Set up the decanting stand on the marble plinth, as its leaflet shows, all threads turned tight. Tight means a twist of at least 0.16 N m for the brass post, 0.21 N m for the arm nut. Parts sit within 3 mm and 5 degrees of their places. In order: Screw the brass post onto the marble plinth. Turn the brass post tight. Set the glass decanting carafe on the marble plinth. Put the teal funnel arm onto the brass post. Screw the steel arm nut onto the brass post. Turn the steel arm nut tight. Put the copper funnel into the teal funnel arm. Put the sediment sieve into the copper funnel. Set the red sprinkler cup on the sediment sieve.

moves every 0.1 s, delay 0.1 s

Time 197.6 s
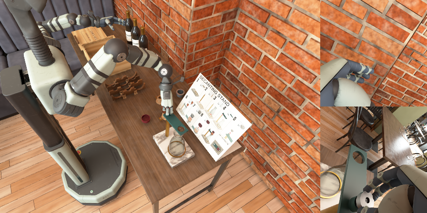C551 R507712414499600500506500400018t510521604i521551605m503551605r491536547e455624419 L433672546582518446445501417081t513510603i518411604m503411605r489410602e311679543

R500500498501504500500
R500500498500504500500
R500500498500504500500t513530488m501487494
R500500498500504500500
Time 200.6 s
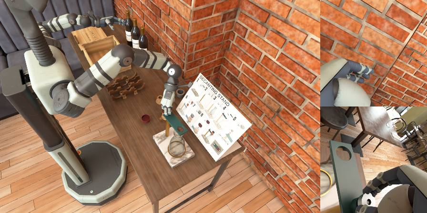C551 R508712413500600500464500407017t514521604i521549604m508554605r491536547e459633424 L433673546582518446445501417081t513510603i518411604m503411605r489410602e311680543

hold
Rt503518495i498494498m497489496
Rt500503500i500499500m499498500
Rt500499500i500501500m501500500
R498500499m501501500
Rt500500499i500501499
Rm500501499
Rt500497500i500504500m501504499
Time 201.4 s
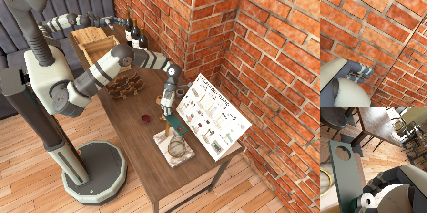C551 R507712413500600500464500407022t514518604i521551604m508556606r491536547e459633424 L433672546582518446445502417081t513510603i518411604m503411605r489410602e311680543

Rt500494500i499511500m500508499r500499503
Rt499495501i499512501m498507500r501498505
Rt499499500i499508500m498503500r501498506
Rt499502500i499502500m498500500r500499505
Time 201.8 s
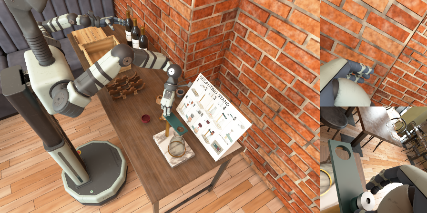C551 R507712414500600500464500407036t513514604i521562605m507563605r491535551e459633424 L433673546582518446445501417081t513510603i518411604m503411605r489410602e311680543

Ri499499500
Rr500500502
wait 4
R499500499
hold
hold
hold
